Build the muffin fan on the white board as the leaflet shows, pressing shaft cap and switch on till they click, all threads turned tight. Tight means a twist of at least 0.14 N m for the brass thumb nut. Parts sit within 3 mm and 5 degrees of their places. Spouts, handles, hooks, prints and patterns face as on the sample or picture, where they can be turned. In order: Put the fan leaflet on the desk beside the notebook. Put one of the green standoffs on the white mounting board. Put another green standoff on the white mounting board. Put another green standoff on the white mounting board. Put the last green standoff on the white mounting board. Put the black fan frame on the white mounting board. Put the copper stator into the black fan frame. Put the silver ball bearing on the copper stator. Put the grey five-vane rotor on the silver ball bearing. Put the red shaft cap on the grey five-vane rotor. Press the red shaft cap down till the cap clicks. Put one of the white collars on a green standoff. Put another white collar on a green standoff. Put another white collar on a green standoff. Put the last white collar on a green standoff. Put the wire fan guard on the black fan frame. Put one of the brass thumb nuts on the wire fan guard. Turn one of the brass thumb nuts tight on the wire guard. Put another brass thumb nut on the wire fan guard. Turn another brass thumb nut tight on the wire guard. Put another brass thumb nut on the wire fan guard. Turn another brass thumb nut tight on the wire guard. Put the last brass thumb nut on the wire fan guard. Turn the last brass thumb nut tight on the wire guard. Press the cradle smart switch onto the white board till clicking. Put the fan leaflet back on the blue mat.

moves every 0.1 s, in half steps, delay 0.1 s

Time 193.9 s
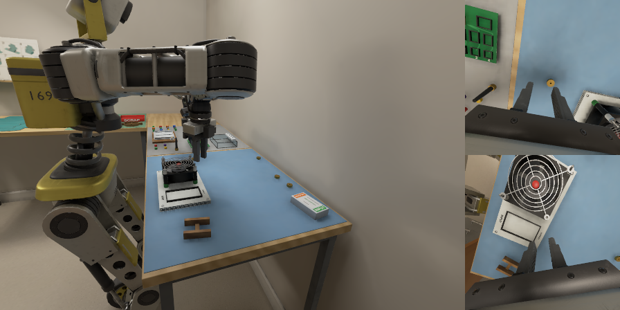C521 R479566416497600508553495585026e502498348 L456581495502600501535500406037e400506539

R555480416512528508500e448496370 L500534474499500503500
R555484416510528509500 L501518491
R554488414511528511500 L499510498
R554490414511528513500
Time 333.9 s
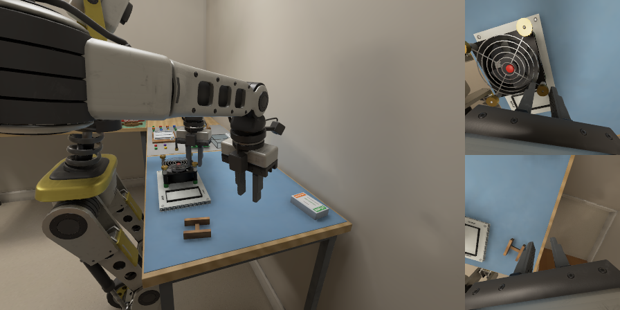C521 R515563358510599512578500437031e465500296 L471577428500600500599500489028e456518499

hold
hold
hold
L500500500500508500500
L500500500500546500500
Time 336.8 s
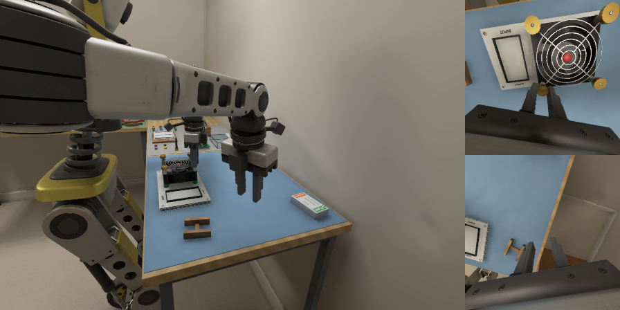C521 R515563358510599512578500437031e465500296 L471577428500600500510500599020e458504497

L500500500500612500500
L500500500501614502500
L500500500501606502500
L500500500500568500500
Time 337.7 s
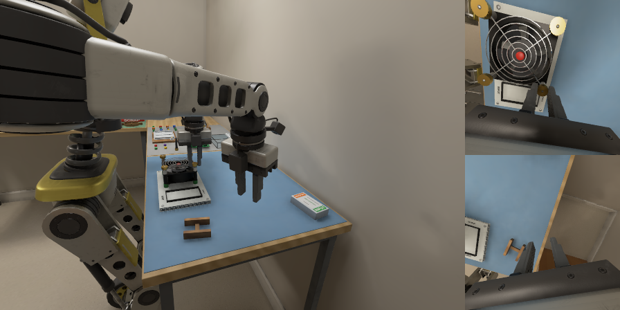C521 R515563358510599512578500437031e465500296 L471577428500600500594500533020e458501496

L500500500500500500508
hold
hold
L500500500500492500500
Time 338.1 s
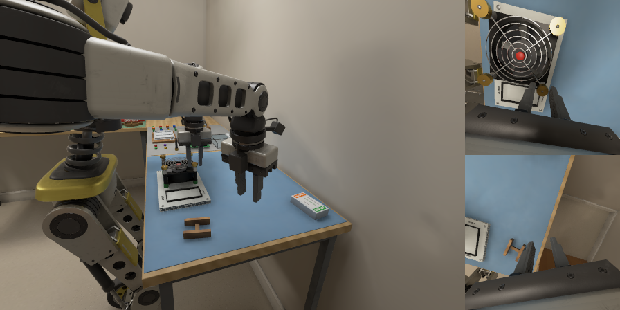C521 R515563358510599512578500437031e465500296 L471577428500600500594500533028e458501496

L500500500500454500500
L500500500500412500500
L500500500500392500500
L500500500500388500500
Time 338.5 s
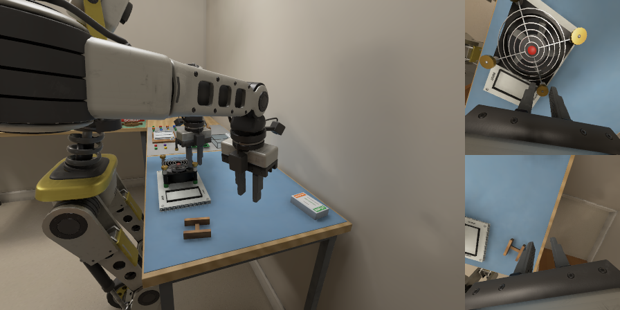C521 R515563358510599512578500437031e465500296 L471577428500600500572500569028e458502496

L500500500500386500500
L500500500500386500500
L500500500500386500500e500502500
L500500500500388500500
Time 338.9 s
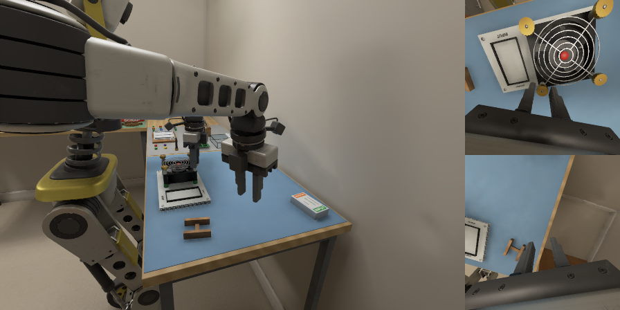C521 R515563358510599512578500437031e465500296 L471577428500600500497500600028e458504497

L500500500502388499500
L500500500502386499500
L500500500500386500500
L500500500499386498500
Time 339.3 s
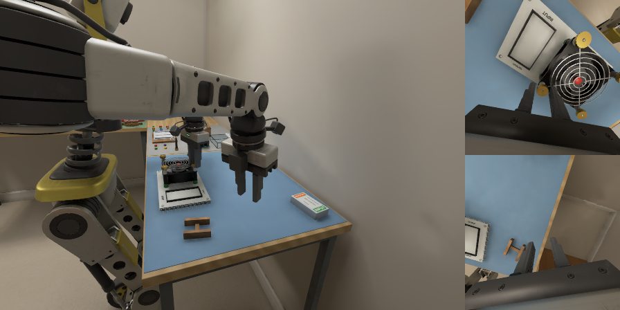C521 R515563358510599512578500437031e465500296 L471577428500600501424499565028e458505497

L500500500499388498500
L500500500500388500500
L500500500500386500500
L500500500500386500500
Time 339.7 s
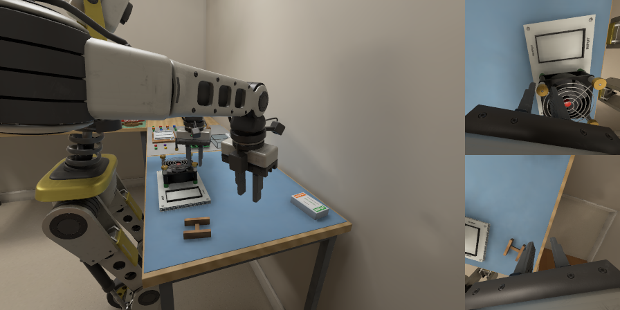C521 R515563358510599512578500437031e465500296 L471577428500600500401500488028e458508498

L498500501500386500500e499506498
L500500500500386500500
L500502500500388500500
L500502500500388500500
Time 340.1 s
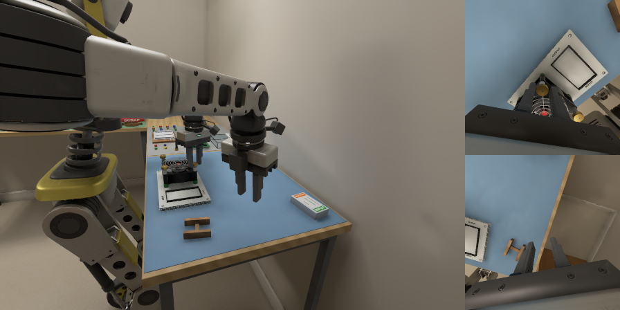C521 R515563358510599512578500437031e465499296 L471577428500600500442500418028e457509498

L500500500502386499500
L500498500502386499500
L500500500500388500500
L500502500500388500500
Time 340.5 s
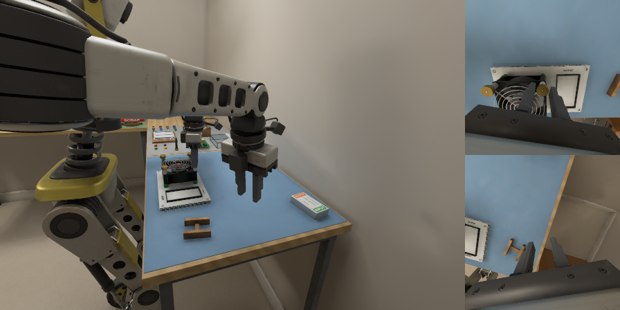C521 R515563358510599512578500437031e465500296 L471577428500600500521500402028e457513498

L500500500500386500500e498510501
L500500500500386500500
L500500500500388500500
L500500500500394500500
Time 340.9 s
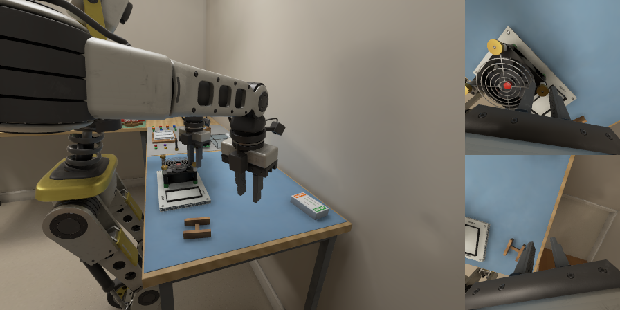C521 R515563358509599512578500437031e465500296 L471577428500600500586500450028e456516499

L500500500502432499500
hold
L500500500500496500500
L500500500500500500472
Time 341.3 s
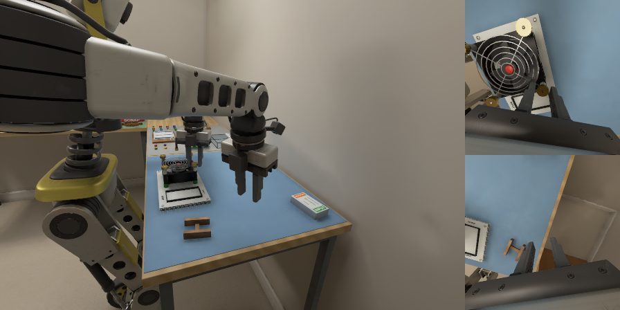C521 R515563358510599512578500437031e465500296 L471577428500600500599500488028e456518499

hold
hold
hold
L500500500500508500500
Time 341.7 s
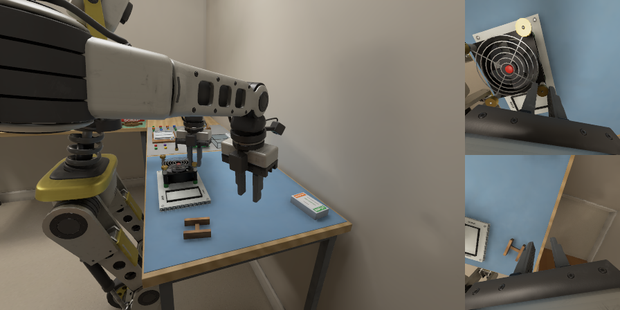C521 R515563358510599512578500437031e465500296 L471577428500600500599500488020e456518499

L500500500500546500500
L500500500500588500500
L500500500500610500500
L499500498501614502500
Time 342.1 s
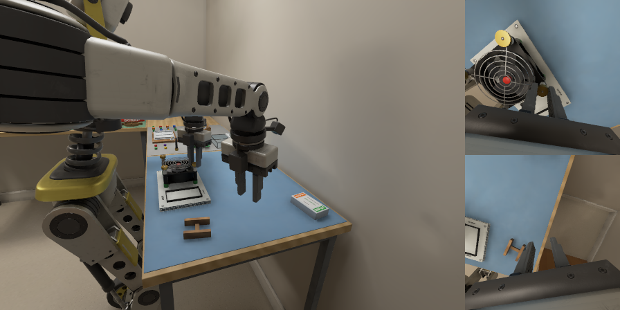C521 R515563358510599512578500437031e465500296 L471577428500600500579500439020e456516499

L498500501501614502500
L498500501501612502500e504476500
L498500501501612502500
L498500501501614502500
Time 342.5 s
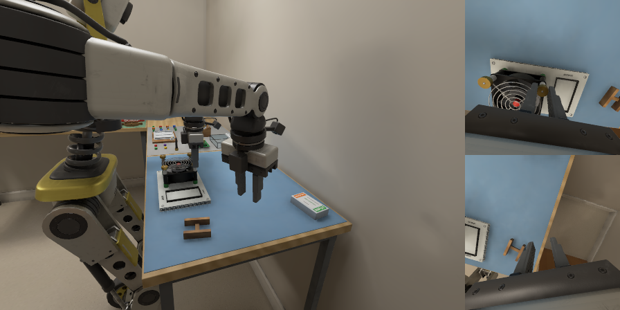C521 R515564358509599512578500437031e465500296 L471577428500600500509500400020e457512498

L498500501500614500500
L498500501500614500500
L498500501501614502500
L498500501501614502500
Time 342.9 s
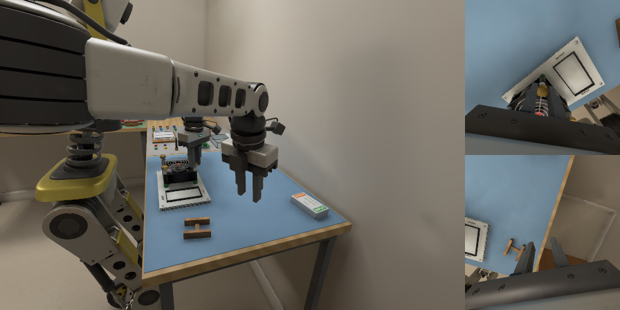C521 R515563358510599512578500437031e465500296 L471577428500600500440500420020e457510498

L498500501501614502500
L498500501500614500500
L498500501500612500500
L498500501501612502500
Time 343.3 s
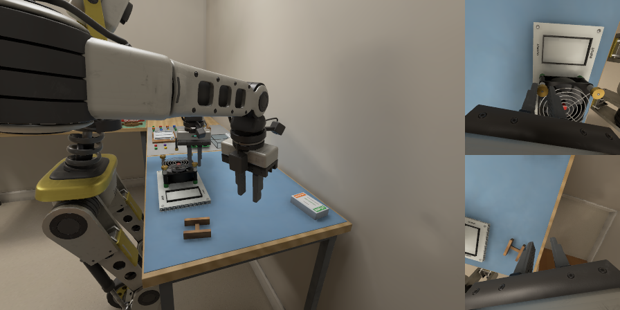C521 R515563358510599512578500437031e465500296 L471577428500600500400500491020e458508498

L499500503501614502500
L499500503501614502500
L501500502501614502500
L501500502501614502500e502484499
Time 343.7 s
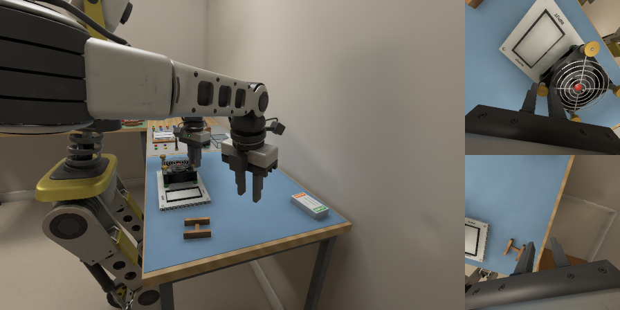C521 R515563358510599512578500437031e465500296 L471577428500600500434500575020e458506497

L500500500500612500500
L500500500500612500500
L500500500500614500500
L500500500500614500500
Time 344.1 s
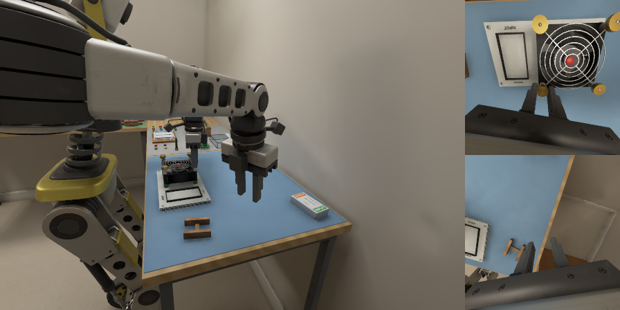C521 R515563358509599512578500437031e465500296 L471577428500600500500500600020e458504497

L500500500500614500500
L500500500500614500500
L500500500500614500500
L500500500500606500500
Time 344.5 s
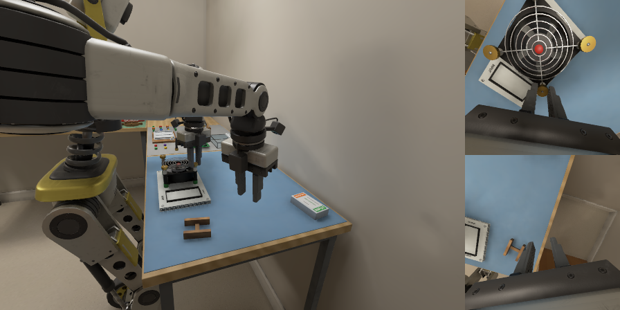C521 R515563358510599512578500437031e465500296 L471578428500600500574500567020e458503497

L500500500500568500500
hold
L500500500500504500500
hold
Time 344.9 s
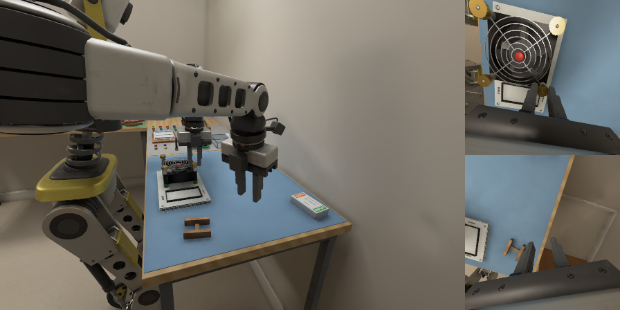C521 R515563358510599512578500437031e465500296 L471578428500600500595500532020e458502496

L500500500500500500510
L500500500500500500508
hold
hold
L500500500500492500500
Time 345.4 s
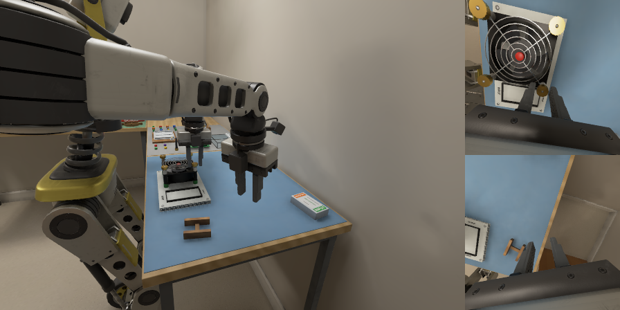C521 R515563358510599512578500437031e465500296 L471578428500600500595500532028e458502496

L500500500500454500500
L500500500500412500500e500498500
L500500500500390500500
L500500500500386500500
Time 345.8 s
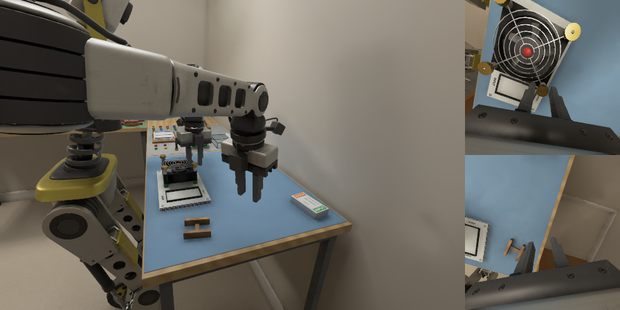C521 R515563358510599512578500437031e465500296 L471578428500600500579500561028e458502496

L500500500500386500500
L500498500500386500500
L500500500500386500500
L500500500500388500500
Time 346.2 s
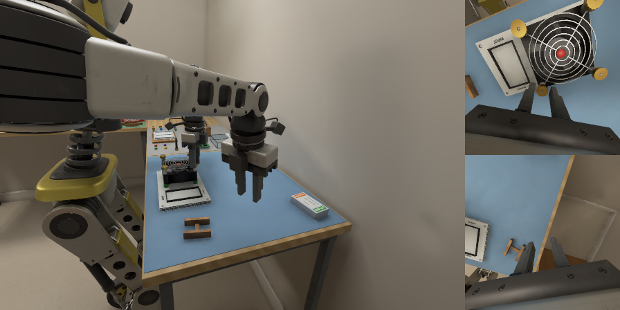C521 R515563358510599512578500437031e465500296 L471577428500600500508500600028e458503497

L500500500500388500500
L500500500500386500500
L500500500500386500500e500500500
L500500500502386499500
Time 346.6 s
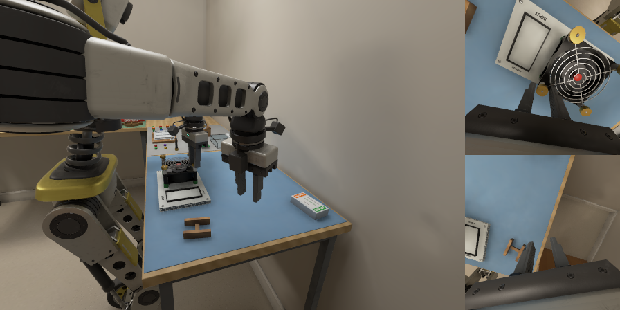C521 R515563358510599512578500437031e465500296 L471577428500600500432500573028e458506497

L500500500502386499500
L500500500500386500500
L500500500500386500500
L500500500500388500500
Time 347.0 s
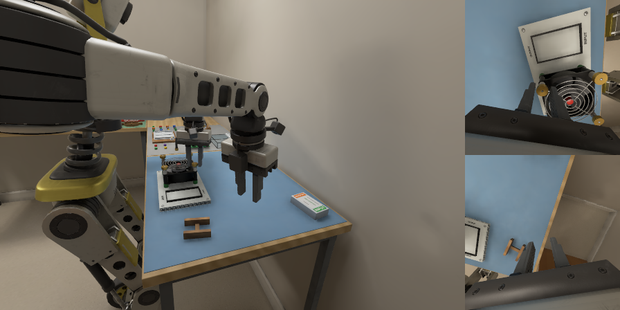C521 R515563358510599512578500437031e465500296 L471577428500600500401500488028e458507498

L500500500500388500500
L500500500500386500500
L500500500502386499500
L500500500502386499500
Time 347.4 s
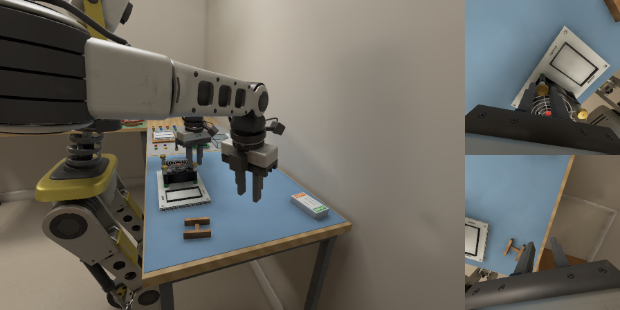C521 R515563358510599512578500437031e465500296 L471577428499600500434500425028e457509498

L500500500500386500500
L500500500499386498500
L500500500502388499500
L500502500500388500500
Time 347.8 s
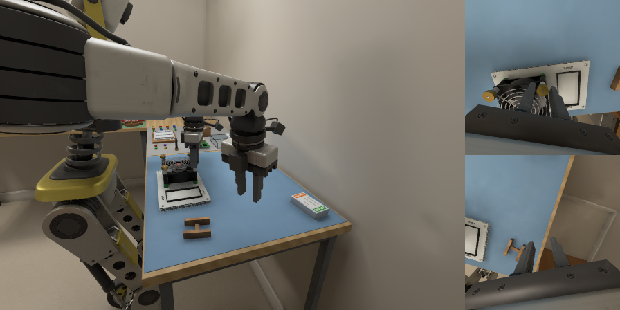C521 R515563358510599512578500437031e465500296 L471577428500600500511500401028e457513499

L499500498500386500500e498510501
L500500500500386500500
L500500500502386499500
L500500500500394500500
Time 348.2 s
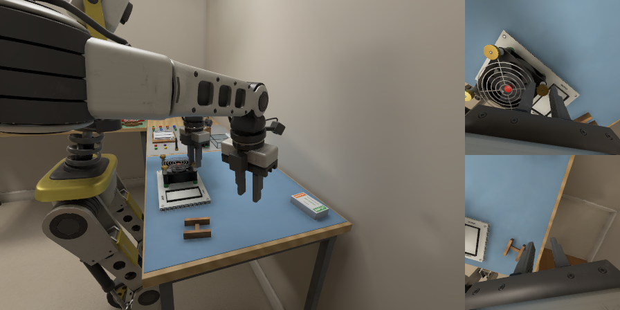C521 R515563358510599512578500437031e465500296 L471577428500600500581500441028e456515499

L500500500500434500500
L500500500500474500500
L500500500
L500500500500500500472
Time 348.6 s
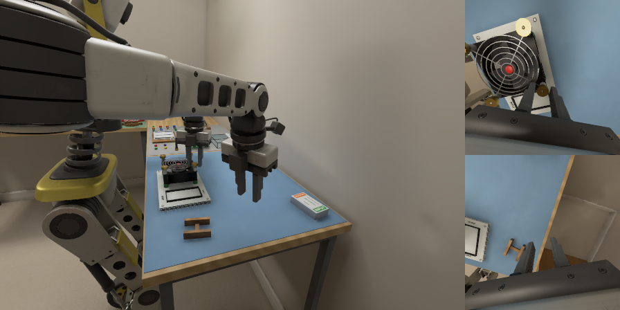C521 R515563358510599512578500437031e465500296 L471577428500600500599500489028e456518499

hold
hold
hold
L500500500500508500500
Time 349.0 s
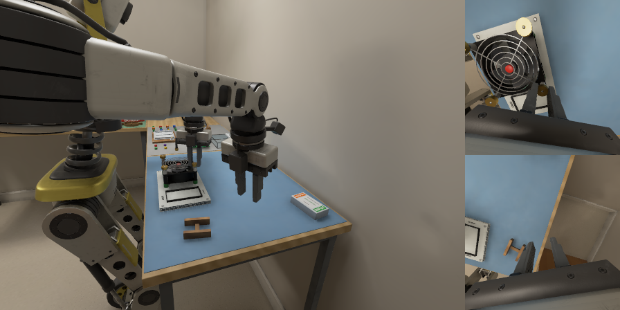C521 R515563358510599512578500437031e465500296 L471577428500600500599500489019e456518499

L500500500500548500500
L500500500500590500500
L500500500500608500500
L500500500500612500500
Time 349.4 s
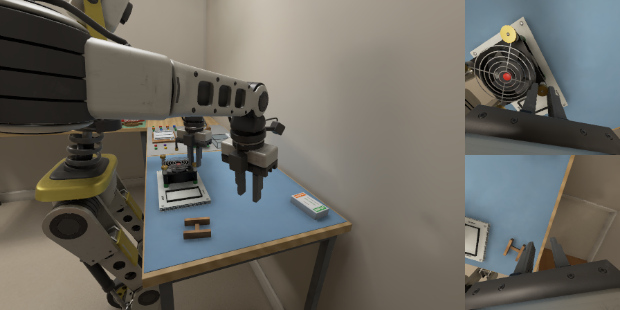C521 R515563358510599512578500437031e465500296 L471577428500600500590500457019e456516499

L498500501500614500500
L498500501500614500500e505478496
L498500501501614502500
L498500501501614502500
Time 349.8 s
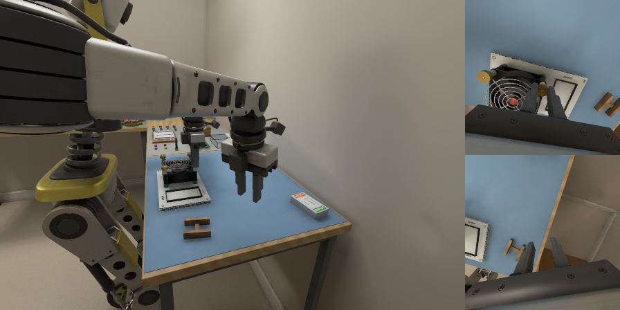C521 R515563358510599512578500437031e465500296 L471577428500600500529500404019e457513499

L498500501500614500500
L498500501500614500500
L498500501500612500500
L498500501500612500500
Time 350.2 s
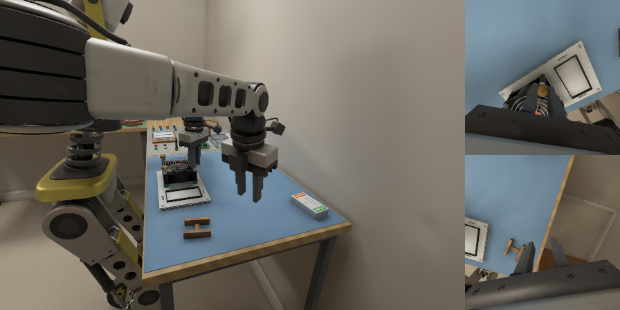C521 R515563358510599512578500437031e465500296 L471577428500600500449500414019e457510498

L498500501500614500500
L498500501500614500500
L498500501500614500500
L498500501500614500500
